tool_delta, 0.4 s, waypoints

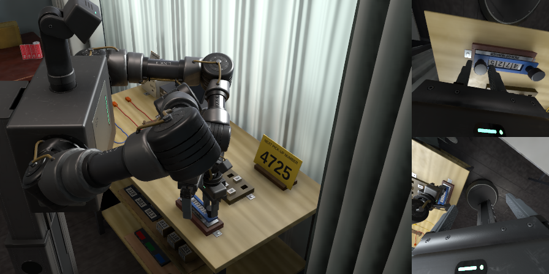R -29 831 886, 0 100 0, -22 0 -98, 110. L 18 1081 1099, 0 100 0, -52 0 85, 37. Base. Camera 1164, 0 59 81, 100 0 0

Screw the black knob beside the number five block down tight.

R500500501 L500500501500500429500 B500500500
